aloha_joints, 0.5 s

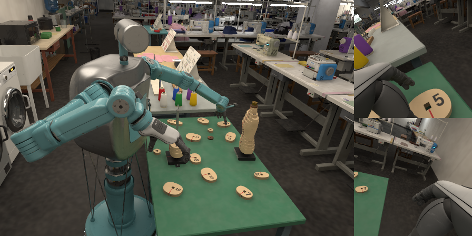R joints 139 94 -103 114 -81 77 -151, 418 -401 423, 0 31 -95, 100 0 0, 96, tips 15 -11 123, 21 103 125, 4 104 125. L joints 61 52 -76 51 41 -76 142, 494 625 48, 26 17 -95, 54 -84 0, 86, tips 15 4 125, 21 -96 127, 4 -98 125. Torso joints 296. Base. Camera 607 -1004 866, -24 86 -46, 96 29 4
[1.068, 0.901, -1.333, 0.884, 0.713, -1.320, 2.479, 0.89, 0.015, 0.004, 0.125, 0.021, -0.096, 0.127, 0.004, -0.098, 0.125, 2.428, 1.648, -1.793, 1.995, -1.406, 1.337, -2.640, 1.00, 0.015, -0.011, 0.123, 0.021, 0.103, 0.125, 0.004, 0.104, 0.125, 0.296, 0.000, 0.000, 0.000]

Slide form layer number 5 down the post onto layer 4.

[1.046, 0.801, -1.329, 0.693, 0.702, -1.212, 2.429, 0.85, 0.015, 0.000, 0.125, 0.022, -0.096, 0.125, 0.004, -0.093, 0.125, 2.428, 1.648, -1.793, 1.995, -1.406, 1.337, -2.640, 1.00, 0.015, -0.012, 0.124, 0.021, 0.105, 0.125, 0.004, 0.105, 0.125, 0.296, 0.000, 0.000, 0.000]
